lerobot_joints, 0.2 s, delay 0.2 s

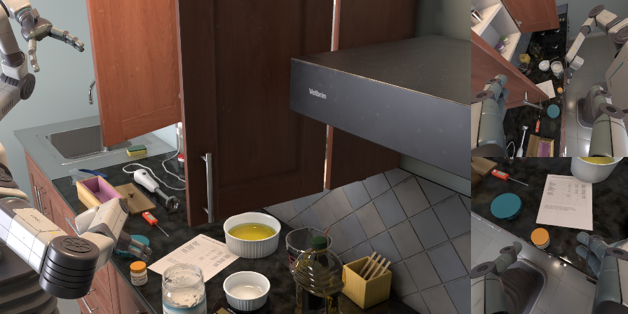R joints 61 79 -83 139 -138 47 -46, 379 -177 155, 57 34 -75, 51 -86 0, 87, tips 0 -53 146, 12 51 147, -12 51 147. L joints 104 46 -29 122 122 -91 94, 305 91 722, 27 -73 -63, -95 -9 -31, 126, tips 0 75 145, 12 -74 147, -12 -74 147. Torso joints 420. Camera -96 -1521 1040, 50 78 -38, 84 -54 -1
{"right_j1.pos": 61.3, "right_j2.pos": 78.8, "right_j3.pos": -83.3, "right_j4.pos": 139.1, "right_j5.pos": -138.3, "right_j6.pos": 46.8, "right_j7.pos": -45.7, "right_grip.pos": 69, "right_thumb_x.pos": 0.0, "right_thumb_y.pos": -53.0, "right_thumb_z.pos": 145.8, "right_index_x.pos": 11.5, "right_index_y.pos": 50.8, "right_index_z.pos": 146.8, "right_middle_x.pos": -11.5, "right_middle_y.pos": 50.8, "right_middle_z.pos": 146.8, "left_j1.pos": 103.9, "left_j2.pos": 46.5, "left_j3.pos": -29.3, "left_j4.pos": 121.9, "left_j5.pos": 122.5, "left_j6.pos": -91.2, "left_j7.pos": 93.6, "left_grip.pos": 100, "left_thumb_x.pos": 0.0, "left_thumb_y.pos": 75.2, "left_thumb_z.pos": 145.4, "left_index_x.pos": 11.5, "left_index_y.pos": -74.1, "left_index_z.pos": 146.5, "left_middle_x.pos": -11.5, "left_middle_y.pos": -74.1, "left_middle_z.pos": 146.5, "t1.pos": 420.5}

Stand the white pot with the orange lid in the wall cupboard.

{"right_j1.pos": 60.2, "right_j2.pos": 73.5, "right_j3.pos": -87.8, "right_j4.pos": 138.9, "right_j5.pos": -147.1, "right_j6.pos": 48.9, "right_j7.pos": -39.2, "right_grip.pos": 70, "right_thumb_x.pos": 0.0, "right_thumb_y.pos": -53.6, "right_thumb_z.pos": 145.5, "right_index_x.pos": 11.5, "right_index_y.pos": 51.2, "right_index_z.pos": 146.7, "right_middle_x.pos": -11.5, "right_middle_y.pos": 51.2, "right_middle_z.pos": 146.7, "left_j1.pos": 104.0, "left_j2.pos": 46.4, "left_j3.pos": -29.3, "left_j4.pos": 121.8, "left_j5.pos": 122.5, "left_j6.pos": -91.3, "left_j7.pos": 93.6, "left_grip.pos": 100, "left_thumb_x.pos": 0.0, "left_thumb_y.pos": 75.2, "left_thumb_z.pos": 145.4, "left_index_x.pos": 11.5, "left_index_y.pos": -74.1, "left_index_z.pos": 146.5, "left_middle_x.pos": -11.5, "left_middle_y.pos": -74.1, "left_middle_z.pos": 146.5, "t1.pos": 419.9}
